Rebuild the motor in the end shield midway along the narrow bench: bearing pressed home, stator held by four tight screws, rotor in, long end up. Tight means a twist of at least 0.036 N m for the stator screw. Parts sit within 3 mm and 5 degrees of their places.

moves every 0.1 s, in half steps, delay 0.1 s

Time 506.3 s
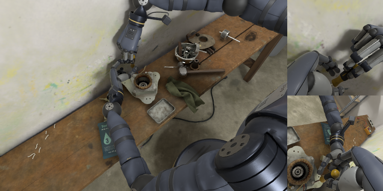C558 R482653388491599511456506410014t515531624i524561626m506560625r490541557l479540552e572603404 L480663389570506572570514430029t514476625i524432625m506431626r490460563l478461556e498662266

hold
R501500502499500503500 Lr500500502l500500502
R504500505r500502499l500501500 Ll500500502
R506500504495524504500 L503500501
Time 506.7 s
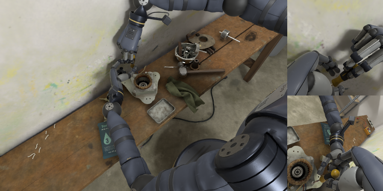C558 R483653389490599510456505410014t515531624i524561626m506560625r490542556l478541551e573603405 L480663389570506572570514430028t515475625i524432625m506431626r490460565l479461558e498662266

R503500503492562508500 L503500503
R504502505491582508500
R505502502491580508500t502511497i499494498
R504502498491576508500t502512497m500495498 L500500500
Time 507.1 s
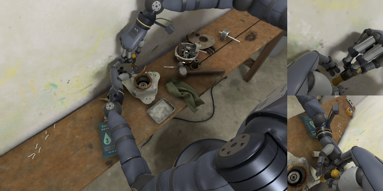C558 R483653389490599510418497443014t515531624i524561625m506560625r490544556l478542551e584603413 L481663389570506571570514430028t515475625i524432625m506431626r490460566l479461559e498662266

R503502497492572508500e527490517
R503504497492572508500i499494498e514512507
R502504499492574508500
R499502498491580508500
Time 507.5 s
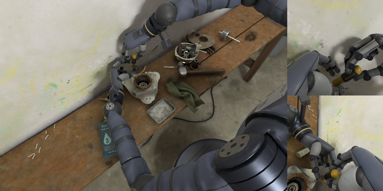C558 R484653389489599510401490493014t515531624i524561625m507560625r490544556l478542551e588603415 L481663389570506572570514430028t515475625i524432625m506431626r490460566l479461559e498662266

R498502496491590508500
R497502497489598509500
R497502497489604509500
R497502499489608509500
